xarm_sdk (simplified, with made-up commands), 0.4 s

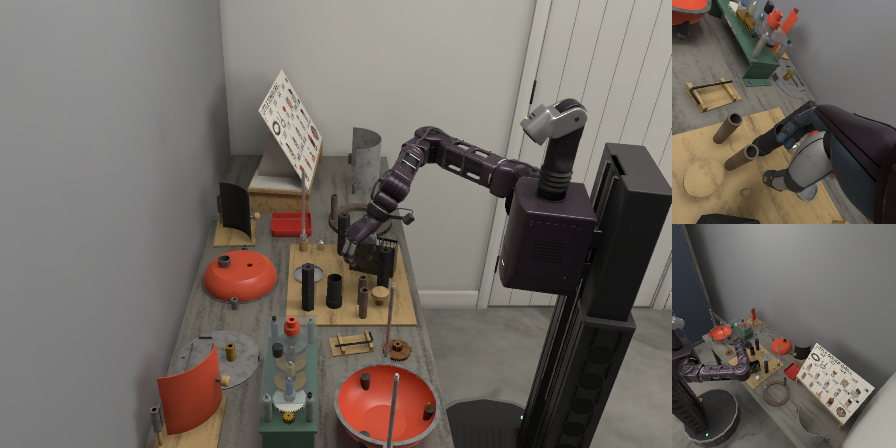R 465 -5 134, 0 -1 -100, 76 66 -1, 36, tips 13 15 105, 20 64 105, 5 63 105, -8 33 55, -18 33 50. Base. Camera 310 1197 983, 15 -84 -52, -98 -20 3
arm.set_servo_cartesian([464.6, -4.7, 134.4, -179.7, 0.5, 131.0])
arm.set_gripper_position(382)
arm.move_thumb(12.7, 14.6, 104.6)
arm.move_index(19.5, 63.5, 105.2)
arm.move_middle(4.8, 63.3, 105.2)
arm.move_ring(-8.5, 33.5, 55.1)
arm.move_little(-18.2, 33.1, 50.1)
base.move(0.0, 0.0, 0.0)

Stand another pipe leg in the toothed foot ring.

arm.set_servo_cartesian([453.0, 14.1, 122.1, -180.0, -0.1, 133.0])
arm.move_index(19.6, 64.1, 105.1)
arm.move_middle(4.4, 63.1, 105.2)
arm.move_ring(-8.5, 33.5, 54.7)
arm.move_little(-18.0, 33.1, 50.1)
